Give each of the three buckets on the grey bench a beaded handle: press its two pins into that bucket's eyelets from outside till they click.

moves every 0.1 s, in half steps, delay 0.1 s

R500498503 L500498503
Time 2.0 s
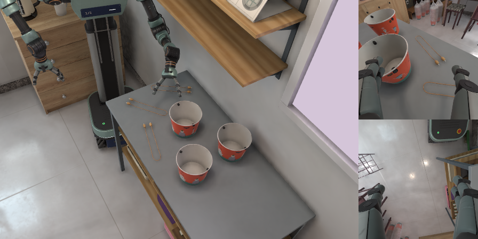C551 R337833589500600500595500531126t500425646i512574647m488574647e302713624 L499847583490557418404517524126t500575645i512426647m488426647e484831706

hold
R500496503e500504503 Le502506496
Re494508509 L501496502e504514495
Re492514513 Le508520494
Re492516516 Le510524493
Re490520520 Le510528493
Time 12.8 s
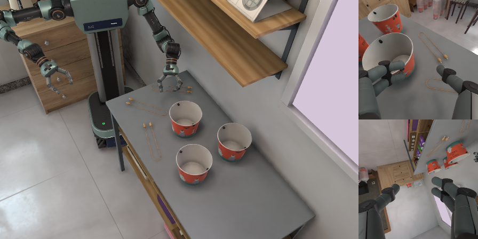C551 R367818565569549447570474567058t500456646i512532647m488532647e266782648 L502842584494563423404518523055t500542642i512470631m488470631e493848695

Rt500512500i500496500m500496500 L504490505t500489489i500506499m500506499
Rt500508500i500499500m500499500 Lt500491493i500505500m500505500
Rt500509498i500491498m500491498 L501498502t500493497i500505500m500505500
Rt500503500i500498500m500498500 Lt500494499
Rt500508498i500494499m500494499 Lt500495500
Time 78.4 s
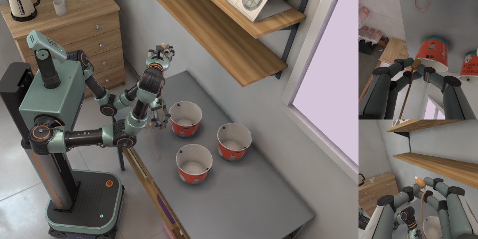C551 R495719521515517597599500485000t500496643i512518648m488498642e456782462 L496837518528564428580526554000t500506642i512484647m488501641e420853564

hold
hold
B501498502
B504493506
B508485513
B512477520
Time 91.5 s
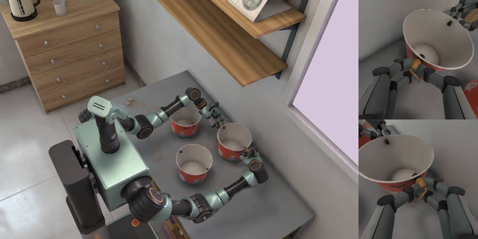C551 R604859494498555583599492507000t500496642i512518648m488498642e535837407 L571859536565567465469481407000t500505641i512483648m488501641e467838515

R492498509 L504498489
R490498510 L506498488
R490498510
R488498511 L508498487
hold
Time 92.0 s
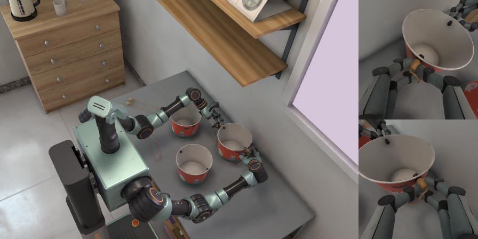C551 R603859494499555583599491507000t500498642i512520648m488499642e535838407 L572859536565567465470481407000t500504641i512482648m488501641e468838515

R490498513 L508498487
R488498514 L508498484497502500500
L508498484
R488498514 L509498486
R488496514 L511498484
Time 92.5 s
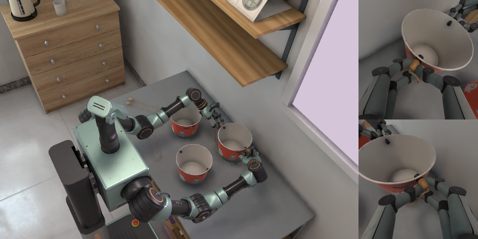C551 R603859495499555583599491507000t500500641i512521648m488499642e535838407 L572859536565567465470481407000t500503640i512482648m488500641e468838515

R486496515t500521485 L510498483
L510498483
hold
hold
R492498509 L504498489
R495498504 L502498493
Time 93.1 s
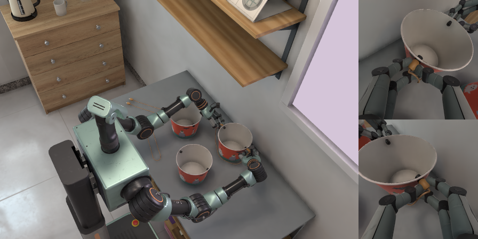C551 R603859495499555583599491507000t500501640i512522648m488499642e534838407 L572859535565567465470481407000t500502640i512481648m488500641e468838514

R496496501 L499498496
R499496498 L497498500
hold
hold
hold
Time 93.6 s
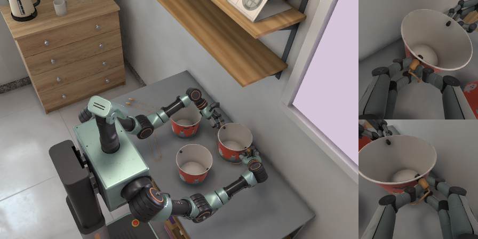C551 R603859495498555584599492508000t500501640i512522649m488498641e535838407 L572859536565567464469480407000t500502640i512481648m488501641e468838515

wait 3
Rt500519487i500466484m500488493 Lt500481488i500532485m500511495
R499498498t500514492i500471488m500492496 L497498500t500485492i500528488m500507497
Rt500509496i500475491m500497499 Lt500491496i500523491m500502500
R499498498t500504499i500480494m500501501 Lt500496498i500518493m500498501
R499498498t500501500i500483495m500503502 L497500500t500498500i500515495m500496502
R499498498t500500501i500484495m500503502 L496500501t500500501i500514495m500495502
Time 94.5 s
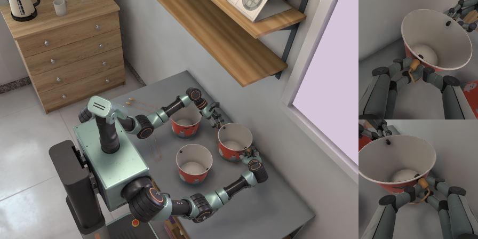C551 R603859495498555583599492508000t500499642i512521649m488500643e535838407 L572859536565567464469480407000t500504641i512482649m488499642e468838515

Rt500499501i500485495m500503502 Lt500501501i500513496
Rt500499501i500486496m500504502 Lt500501501i500512496m500495502
Rt500499501i500487496 Lt500501501i500511497m500495503
Rt500498501 Lt500501501i500510497m500496502
Ri500488496m500505502 Li500509497
